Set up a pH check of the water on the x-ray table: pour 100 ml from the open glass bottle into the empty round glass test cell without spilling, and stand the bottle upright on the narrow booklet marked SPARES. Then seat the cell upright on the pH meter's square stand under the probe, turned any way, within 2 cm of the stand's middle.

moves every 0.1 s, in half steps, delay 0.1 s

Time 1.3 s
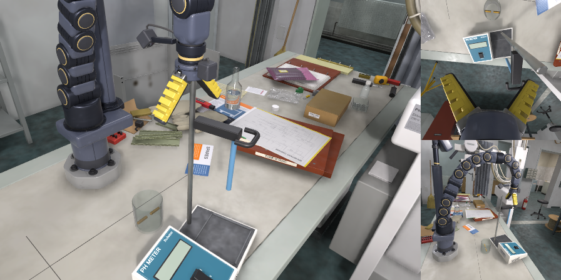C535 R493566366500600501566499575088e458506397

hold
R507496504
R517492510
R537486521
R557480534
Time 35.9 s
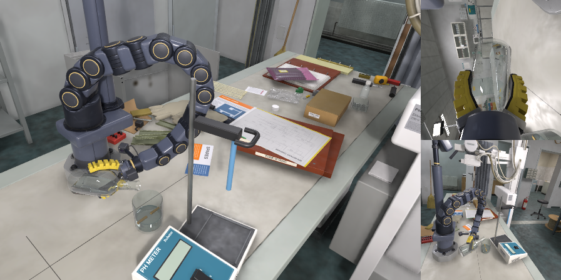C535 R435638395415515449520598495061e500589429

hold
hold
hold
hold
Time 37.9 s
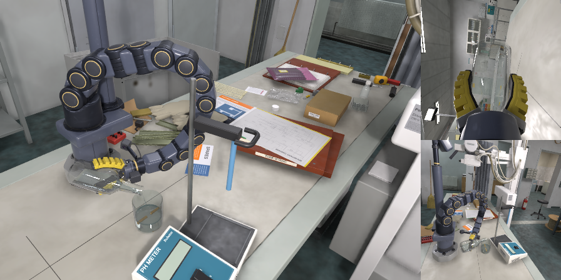C535 R436634395414497450495600502061e502593425

R500500500
R500506500498500495500
R499514502496500486500
R496516503494500478500
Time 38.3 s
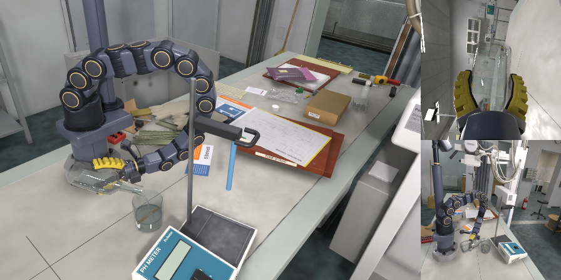C535 R436635395414499450498600501061e501593426

R495512502493500475500
R495508502494500478500
R495502502494500483500
R497500501498500487500
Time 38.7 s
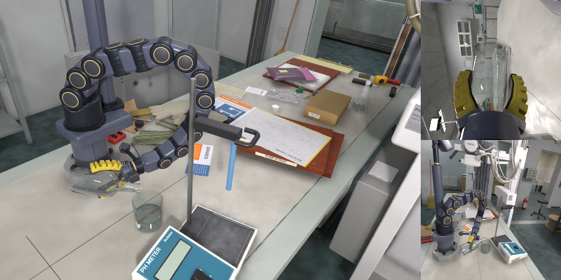C535 R435638395415511449515599496061e500590428

R499500502499500493500
R500498500
hold
hold
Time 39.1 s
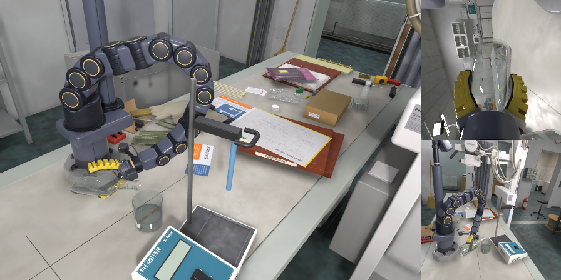C535 R435638395415514449520598495061e500588428

hold
hold
hold
hold
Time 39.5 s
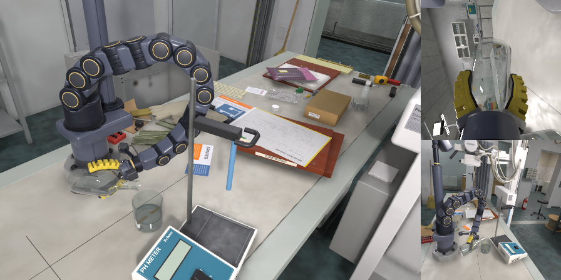C535 R435638395415514449520598495061e500589428

hold
R508498507499500497500
R518498513498500492500
R533496523496500486500
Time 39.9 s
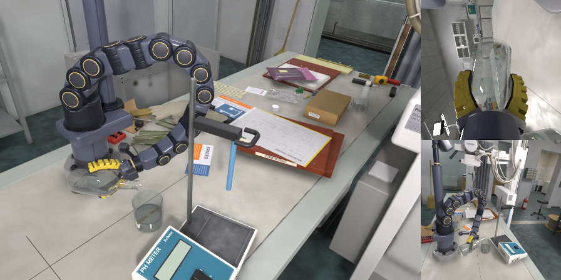C535 R436638396415516449521598494061e500587430

R546494533495500481500
R562492542493498475500
R571492549492498470500e503442548
R574492556491500467500
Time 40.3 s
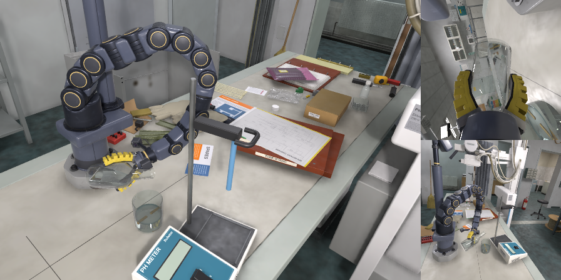C535 R448636404419527447537592490061e501576440

R578492558492500466500
R578494558492498466500
R575494558492498466500
R570494560490498465500
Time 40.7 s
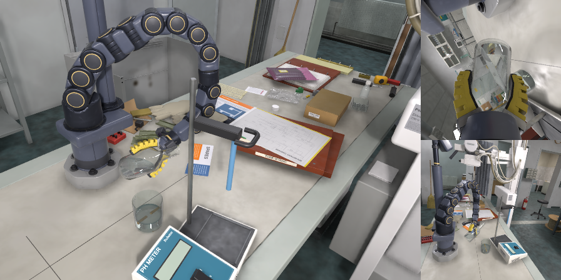C535 R464635417429543444560579485061e500564452

R570496560491498463500
R565498560493498464500
R562500560492498466500
R559500563492500466500
